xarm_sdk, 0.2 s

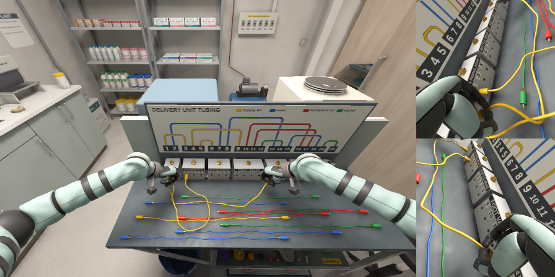R 474 -250 83, 0 0 -100, 73 69 0, 0, tips 15 31 90, 16 45 92, 6 38 53. L 474 151 81, 0 0 -100, -69 72 0, 0, tips 14 -31 90, 16 -45 92, 6 -38 53. Base. Head 0 38. Camera 94 0 642, 77 0 -64, 0 -100 0
right.set_servo_cartesian([473.7, -249.5, 82.8, 179.9, 0.0, 133.4])
right.set_gripper_position(0)
right.move_thumb(14.8, 31.4, 90.3)
right.move_index(15.7, 44.9, 91.6)
right.move_middle(5.6, 37.7, 52.5)
left.set_servo_cartesian([474.0, 151.1, 81.4, 179.8, -0.1, -136.1])
left.set_gripper_position(0)
left.move_thumb(14.3, -30.7, 90.3)
left.move_index(15.7, -44.6, 91.7)
left.move_middle(5.7, -37.5, 53.1)
base.move(0.0, 0.0, 0.0)
head.move(0.0, 38.0)

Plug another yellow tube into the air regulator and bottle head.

right.set_servo_cartesian([474.9, -236.6, 78.6, 180.0, -0.1, 141.6])
right.move_thumb(15.4, 36.9, 87.3)
right.move_index(16.5, 39.5, 88.6)
right.move_middle(5.6, 37.2, 53.2)
left.set_servo_cartesian([474.9, 124.6, 77.8, 180.1, -0.5, -145.1])
left.set_gripper_position(3)
left.move_thumb(14.8, -36.0, 88.0)
left.move_index(16.6, -39.8, 89.0)
left.move_middle(5.7, -37.1, 53.4)
base.move(0.0, 0.1, 0.0)
head.move(0.0, 37.8)
